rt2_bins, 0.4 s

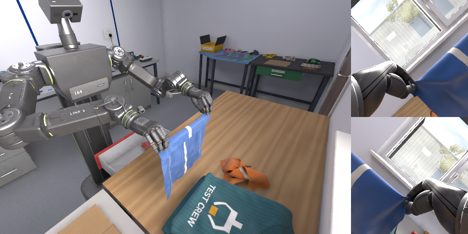R 680 -55 1057, 56 6 -82, 82 8 57, 0, tips 14 38 101, 17 50 105, 4 47 104, -11 45 102, -23 46 92. L 680 196 1057, 57 -6 -82, -82 8 -57, 0, tips 14 -36 102, 17 -49 105, 4 -48 105, -10 -43 102, -23 -45 92. Base. Camera 964 -322 1412, -55 64 -54, 77 64 -3

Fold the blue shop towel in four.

0 113 129 113 128 130 128 255 128 128 128 128 128 128 128 128 128 128 128 128 128 128 128 113 127 112 128 129 128 253 128 128 128 128 128 128 128 128 128 128 128 128 128 128 128 128 128 128
